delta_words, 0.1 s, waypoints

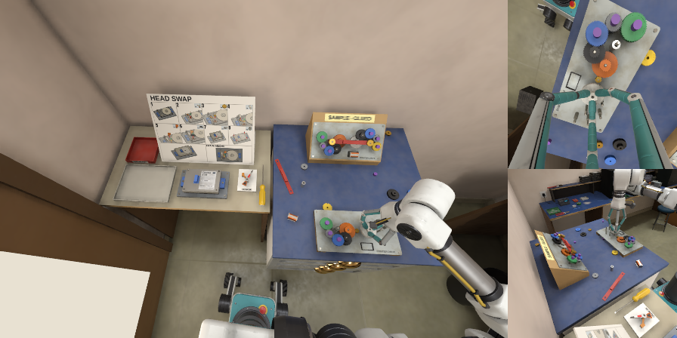R 397 767 175, 0 100 0, 17 0 98, 13, tips 0 -11 199, 11 7 199, -13 7 199. Base. Camera 829, -1 88 48, 100 1 0

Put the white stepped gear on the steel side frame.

R left 1 down 11 tipaway 0 close 12t499507497i486494495m516493494 B500500500
